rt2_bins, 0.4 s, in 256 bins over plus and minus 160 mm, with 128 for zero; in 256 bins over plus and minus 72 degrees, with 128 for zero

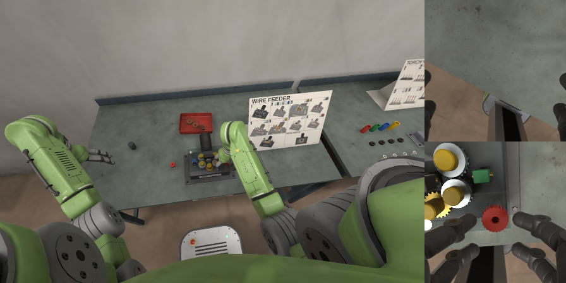R 399 -122 127, 0 0 -100, -7 -100 0, 36, tips 19 -26 146, 18 26 147, -18 25 147, -18 -26 147. L 419 423 216, 0 0 -100, 49 -87 0, 126, tips 18 74 147, 18 -74 147, -18 -74 147, -18 74 147. Base. Head -8 58. Camera 101 -9 830, 52 -8 -85, -14 -99 0

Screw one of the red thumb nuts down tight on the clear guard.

0 130 122 128 128 127 169 183 128 128 128 128 128 128 128 128 128 128 128 128 128 128 128 128 128 128 0 128 128 128 128 128 128 128 128 128 128 128 128 128 128 128 128 128
